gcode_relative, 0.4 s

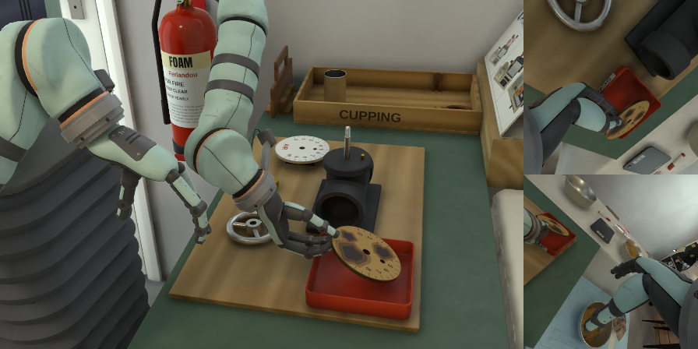R 427 -179 236, 0 0 -100, 100 0 0, 81, tips 13 -10 103, 18 89 104, 3 90 105. L 552 43 86, 96 17 -21, 20 3 98, 0, tips 13 -33 104, 16 -45 105, 4 -45 104. Base. Camera 742 -618 599, -35 79 -51, 92 38 -5

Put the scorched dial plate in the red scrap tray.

T2 G91 G1 X3.8 Y2.0 Z-15.9 A-1.4 B8.0 C0.0 S0.0
T2 M100 (thumb) -0.9 2.1 2.0
T2 M100 (index) 0.2 -1.0 1.1
T2 M100 (middle) -1.0 -0.9 1.1
